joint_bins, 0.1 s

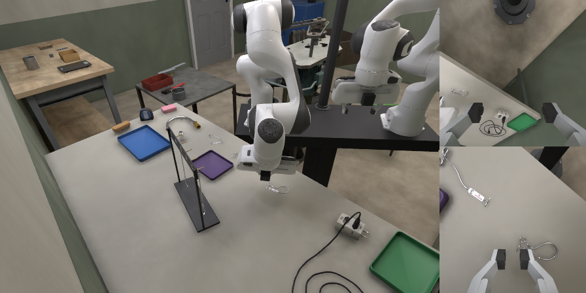R joints -5 26 8 113 -4 65 7, 583 -336 64, -41 -2 -91, 2 100 -3, 19. L joints 43 -2 3 127 0 55 46, 420 -15 235, 0 0 -100, 0 100 0, 80. Camera 1285 -354 696, -79 -16 -59, -15 99 -6

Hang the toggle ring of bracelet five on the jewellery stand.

128 130 129 128 129 128 127 60 128 128 128 128 128 128 128 255
